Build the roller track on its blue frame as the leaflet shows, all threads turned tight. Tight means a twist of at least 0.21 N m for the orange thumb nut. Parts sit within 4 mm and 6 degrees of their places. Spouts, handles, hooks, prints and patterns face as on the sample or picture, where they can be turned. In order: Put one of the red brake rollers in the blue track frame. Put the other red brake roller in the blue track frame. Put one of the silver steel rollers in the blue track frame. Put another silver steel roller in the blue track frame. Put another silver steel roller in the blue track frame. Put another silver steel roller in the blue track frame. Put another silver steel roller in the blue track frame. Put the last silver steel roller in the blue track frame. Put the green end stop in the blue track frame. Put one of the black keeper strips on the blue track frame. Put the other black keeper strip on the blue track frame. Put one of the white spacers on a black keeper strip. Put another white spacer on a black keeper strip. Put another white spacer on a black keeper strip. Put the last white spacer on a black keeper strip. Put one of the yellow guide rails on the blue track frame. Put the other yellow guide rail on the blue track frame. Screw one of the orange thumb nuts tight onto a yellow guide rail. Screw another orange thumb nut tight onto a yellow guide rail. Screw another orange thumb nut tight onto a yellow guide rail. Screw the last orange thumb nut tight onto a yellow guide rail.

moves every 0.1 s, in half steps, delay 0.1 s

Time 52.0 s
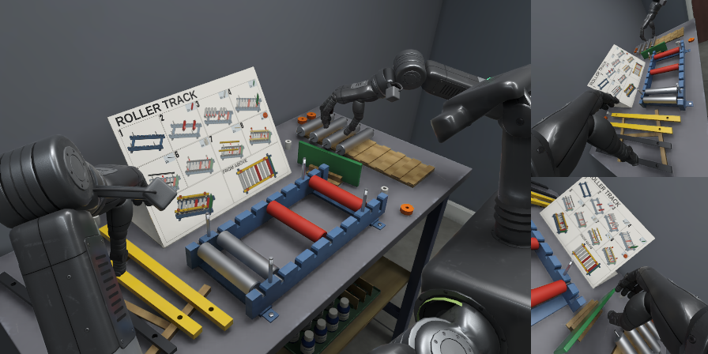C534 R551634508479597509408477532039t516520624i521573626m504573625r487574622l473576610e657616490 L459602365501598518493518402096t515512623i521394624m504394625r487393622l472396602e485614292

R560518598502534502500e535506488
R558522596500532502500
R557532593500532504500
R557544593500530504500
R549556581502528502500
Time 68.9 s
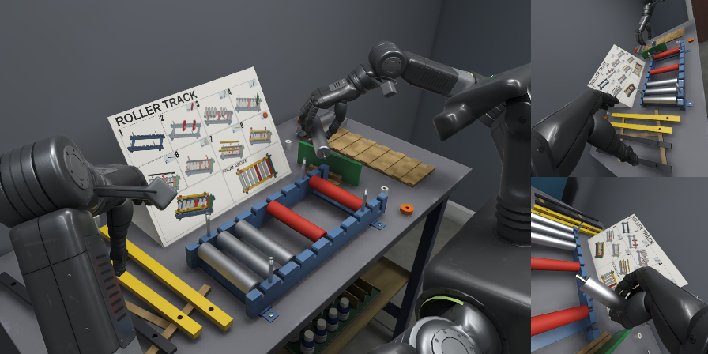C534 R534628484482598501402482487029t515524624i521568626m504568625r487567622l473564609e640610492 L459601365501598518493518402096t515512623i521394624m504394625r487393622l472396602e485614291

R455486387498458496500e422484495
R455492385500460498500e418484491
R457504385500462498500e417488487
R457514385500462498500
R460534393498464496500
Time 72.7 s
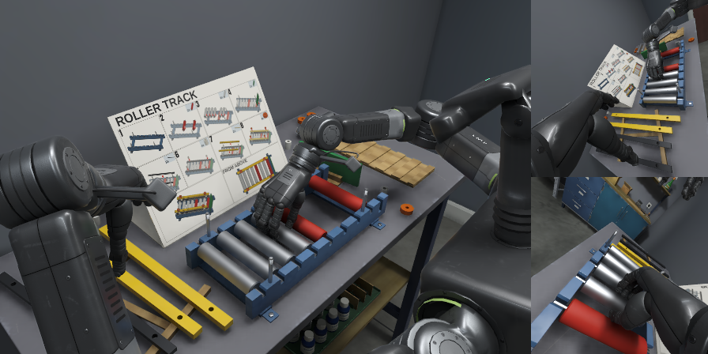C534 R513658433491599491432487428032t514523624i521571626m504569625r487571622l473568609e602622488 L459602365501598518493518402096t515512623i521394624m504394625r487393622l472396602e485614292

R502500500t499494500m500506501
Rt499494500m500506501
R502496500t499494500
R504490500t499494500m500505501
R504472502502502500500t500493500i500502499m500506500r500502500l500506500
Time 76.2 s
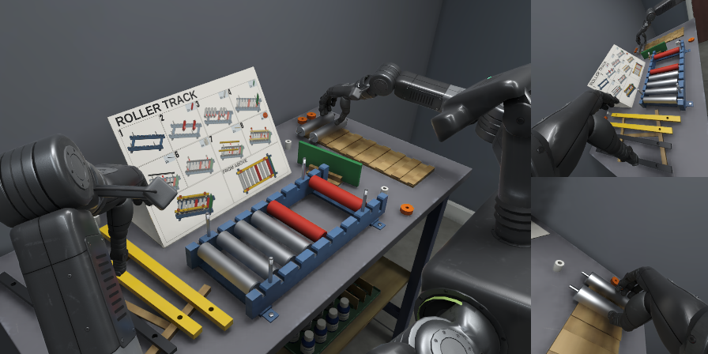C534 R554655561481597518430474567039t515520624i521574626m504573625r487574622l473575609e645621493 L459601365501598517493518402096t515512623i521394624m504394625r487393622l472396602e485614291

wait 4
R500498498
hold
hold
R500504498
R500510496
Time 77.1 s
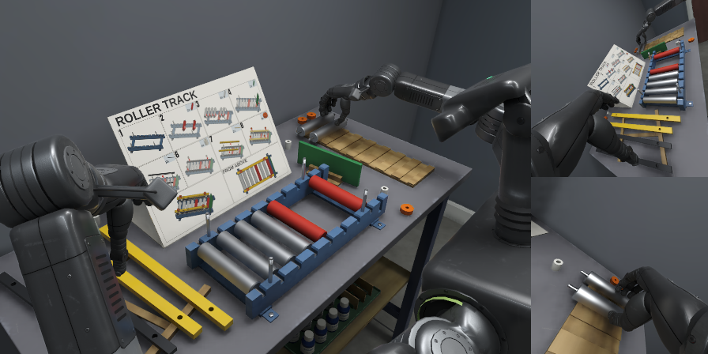C534 R554655561481597518430474567039t515520624i521574626m504573625r487574622l473575609e645621493 L459601365501598518493518402096t515512623i521394624m504394625r487393622l472396602e485614291

R500520496
R502528498
R502532498
R502530498
R500520498
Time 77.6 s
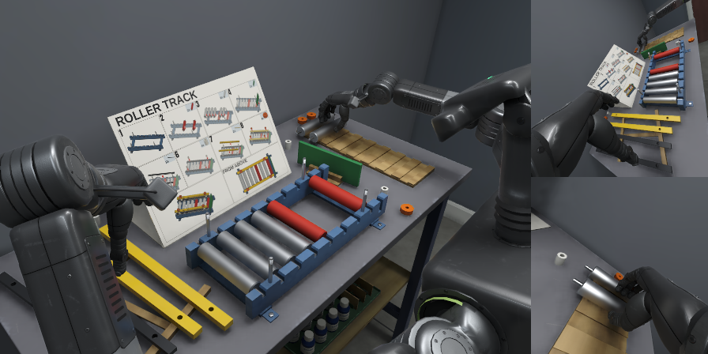C534 R553662561481597518430474567039t515520624i521574626m504573625r487574622l473575609e645623493 L459601365501598517493518402096t515512623i521394624m504394625r487393622l472396602e485614291

R502514498t500502501i500496500m500497500r500497500l500497500
R500506498t500504501i500494500m500495500r500494500l500495500
Rt500504500i500494500m500495500l500495500
Rt500506500m500494500r500494500l500495500
R502500500t500501499m500499499r500494500l500495500
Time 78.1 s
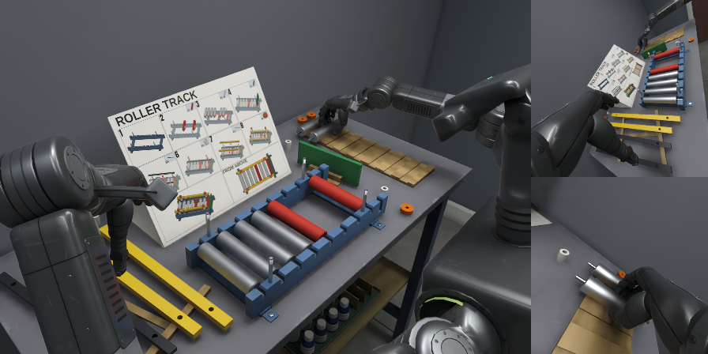C534 R553664561481597518430474567031t515523625i521569626m504569626r487568622l473570609e645624493 L459601365501598518493518402096t515512623i521394624m504394625r487393622l472396602e485614291

Rt501509498i500494498m500498499r500498499l500495500
Rt501518495i499490497m500496498r500497499
Rt502524493i499488496m500495498r500497499
Rr501497499
Rt502522494i500488497
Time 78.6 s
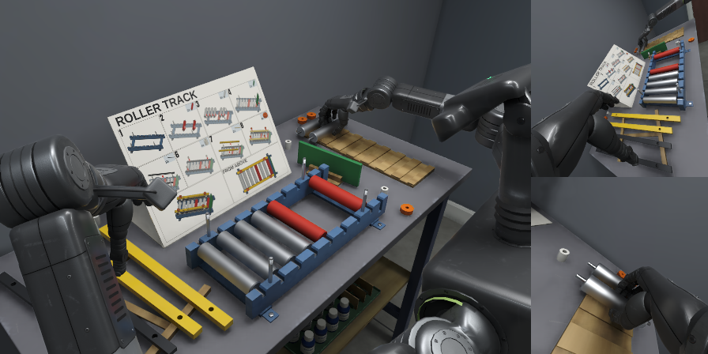C534 R553664561482597518430474567029t515524624i521568625m504568625r487567622l472565609e645625493 L459601365501598517493518402096t515512623i521394624m504394625r487393622l472396602e485614291

hold
R502496500t501521494
R502488500
R502472496498498500500
R499446490500494500500e500478500
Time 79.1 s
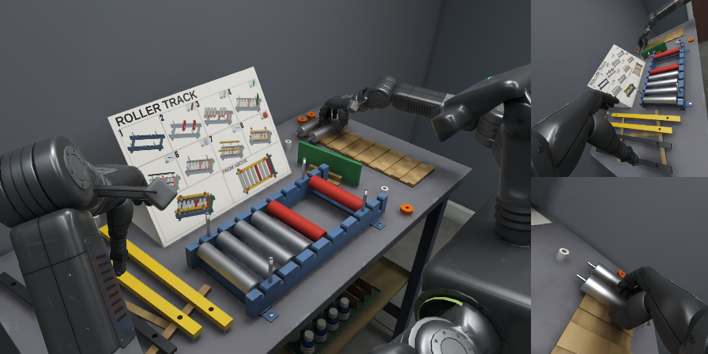C534 R553664561482597518430474567029t515524624i521568625m504568625r488567622l472565609e645624493 L459602365501598517493517402096t515512623i521394624m504394625r487393622l472396602e485614291

R496426474500486500500e504472498
R491416447500476498500e510472497
R487416423500468498500e516474495
R484428405500464496500
R480438399500462496500
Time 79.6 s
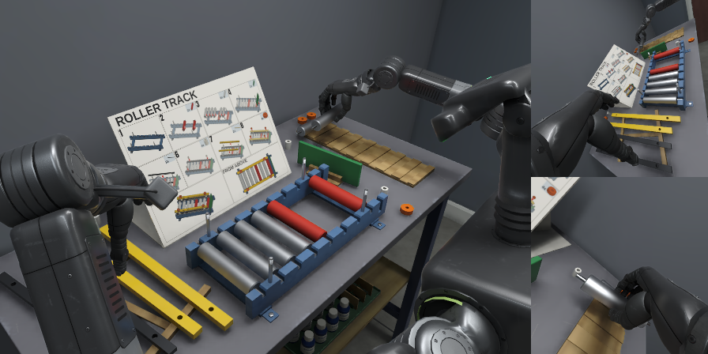C534 R551647550480597515419475554029t515524624i521568625m504568625r488567622l472565609e648619493 L459601365501598518493518402096t515512623i521394624m504394625r487393622l472396602e485614291

R480448397500460496500
R478452395500460496500
R480458397498460496500
R480460397498458496500
R480464399498458496500e486486501
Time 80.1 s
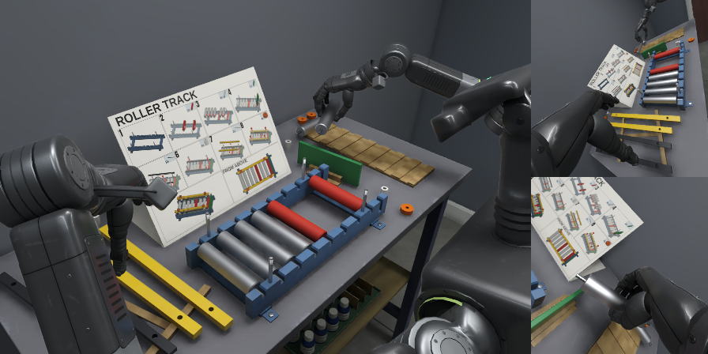C534 R546636525480598508406478525029t515524624i521568625m504568625r488567622l472565609e650616492 L459601365501598517493518402096t515512623i521394624m504394625r487393622l472396602e485614291

R480466399500458496500e484486501
R480470399498460496500e482486501
R482472401498460496500
R480474399498460496500
R480476399500460496500
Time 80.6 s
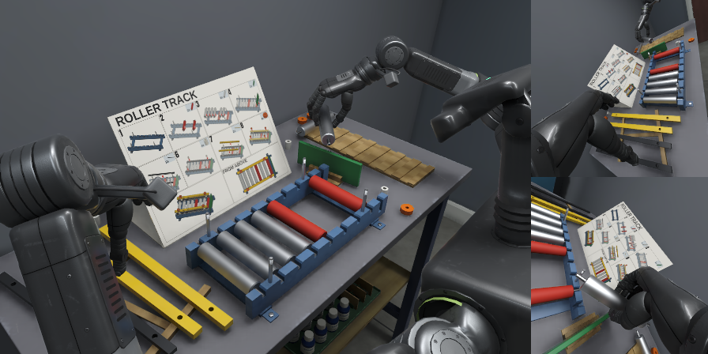C534 R541629501482598501402482491029t515524624i521568625m504568625r488567622l472565609e646613492 L459601365501598518493518402096t515512623i521394624m504394625r487393622l472396602e485614292

R480480395500458496500
R480486393498458496500e458488502
R480494391498458496500e452492501
R478504393498460496500e450496501
R478516391500460498500e448504501
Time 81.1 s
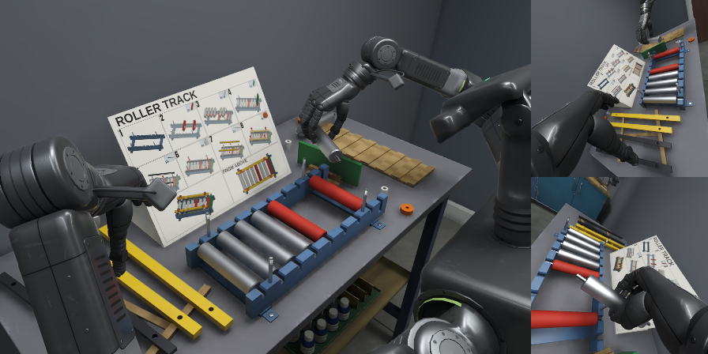C534 R535626475486599496410485459029t515524624i521568625m504568625r488567622l472565609e636611493 L459602365501598517493518402096t515512623i521394624m504394625r487393622l472396602e485614292

R480538399500462498500e448508499
R483558409500464498500
R488576429498468496500
R493588453498474496500
R497576478498482498500
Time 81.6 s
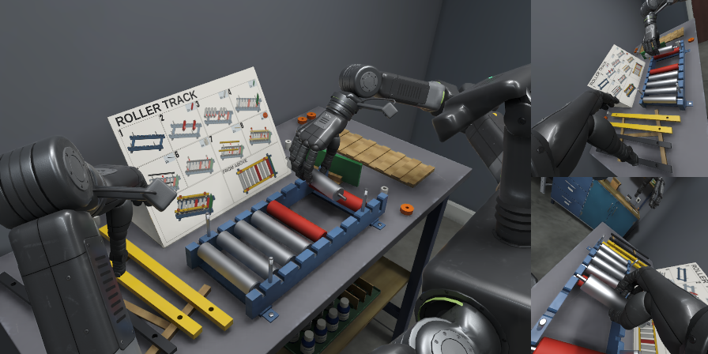C534 R531639453491599492426488434029t515524624i521568625m504568625r488567622l472565609e624614493 L459602365501598518493518402096t515512623i521394624m504394625r487393622l472396602e485614291

R501556490500488500500
R502528496
R504510498t500521495r500497499
hold
hold
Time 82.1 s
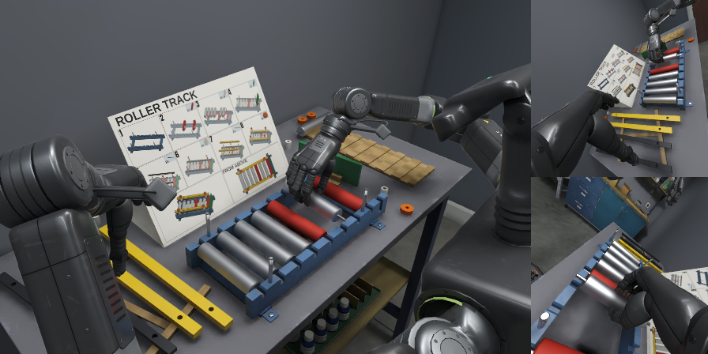C534 R530650451492599491431488428029t515524624i521568625m504568625r488567621l472565609e622621493 L459601365501598518493518402096t515512623i521394624m504394625r487393622l472396602e485614291

hold
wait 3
R504496502
hold
hold
hold
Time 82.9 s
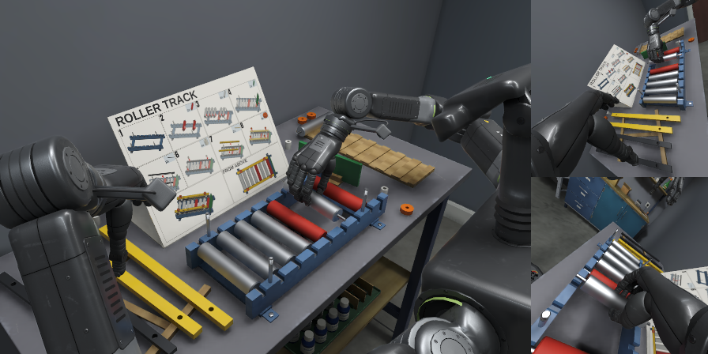C534 R530650451492599491431488429029t515524625i521568625m504568625r488567621l472565609e622621493 L459602365501598518493518402096t515512623i521394624m504394625r487393622l472396602e485614291

R502504500500498500500e498498500
R502510498498496498500e494502500
R502520498498494498500e492508500
R502528498498494498500e492516500
R502532498e496516500
R502528498498498500500t499521494m501495499e498514500
